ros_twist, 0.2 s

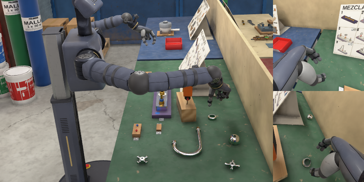R 653 -282 107, -12 17 -98, 75 66 2, 62, tips 15 11 125, 23 87 126, 6 88 126, -10 40 65, -21 39 59. L 403 458 173, 24 -43 -87, -88 -48 0, 38, tips 15 -21 124, 23 -74 125, 6 -73 126, -10 -41 66, -21 -39 60. Base. Camera 281 -1641 838, 1 90 -43, 100 -3 -6

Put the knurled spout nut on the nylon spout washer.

right_twist: {linear: {x: 0.027, y: 0.018, z: -0.113}, angular: {x: -0.36, y: -0.34, z: 1.08}}
right_gripper: {position: 0.057}
right_thumb: {thumb_x: 0.000, thumb_y: 0.000, thumb_z: 0.000}
right_index: {index_x: 0.000, index_y: -0.005, index_z: 0.000}
right_middle: {middle_x: -0.001, middle_y: -0.011, middle_z: 0.000}
right_ring: {ring_x: 0.000, ring_y: 0.000, ring_z: 0.005}
right_little: {little_x: 0.000, little_y: 0.000, little_z: 0.000}
left_twist: {linear: {x: 0.000, y: 0.000, z: 0.000}, angular: {x: 0.00, y: 0.00, z: 0.00}}
left_gripper: {position: 0.038}
left_thumb: {thumb_x: 0.000, thumb_y: 0.000, thumb_z: 0.000}
left_index: {index_x: 0.000, index_y: 0.000, index_z: 0.000}
left_middle: {middle_x: 0.000, middle_y: 0.000, middle_z: 0.000}
left_ring: {ring_x: 0.000, ring_y: 0.000, ring_z: 0.000}
left_little: {little_x: 0.000, little_y: 0.000, little_z: 0.000}
cmd_vel: {linear: {x: 0.000, y: 0.000}, angular: {z: 0.00}}
